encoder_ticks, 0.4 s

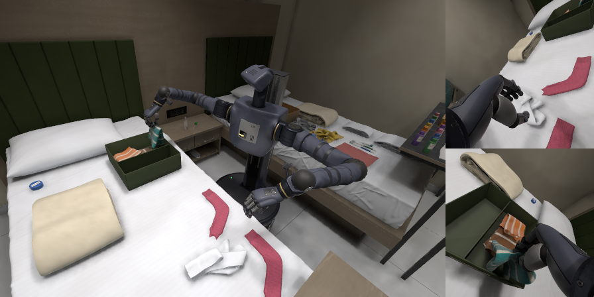R joints 114 111 -92 117 81 -78 18, 368 -534 788, -2 1 -100, 98 -22 -2, 2, tips 8 32 124, 21 47 125, 2 51 126, -13 48 122, -28 49 109. L joints 93 74 -83 103 112 -57 -25, 530 289 802, 11 -14 -98, -63 76 -17, 38, tips 15 -20 124, 21 -73 125, 4 -73 125, -12 -74 122, -28 -76 109. Torso joints 411. Base. Camera 1055 478 1437, -68 -47 -56, -60 79 7
3342,3312,1000,3379,2966,1164,2255,2,8,32,124,21,47,125,2,51,126,-13,48,122,-28,49,109,3111,2892,1107,3221,3324,1405,1763,38,15,-20,124,21,-73,125,4,-73,125,-12,-74,122,-28,-76,109,411,0,0,2048

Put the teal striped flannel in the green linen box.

3351,3339,923,3398,2929,1216,2256,0,21,77,101,17,25,112,6,35,118,-13,47,121,-27,49,109,3107,2893,1105,3222,3323,1410,1761,38,15,-20,124,21,-73,125,4,-74,125,-12,-74,122,-28,-76,109,414,0,0,2048
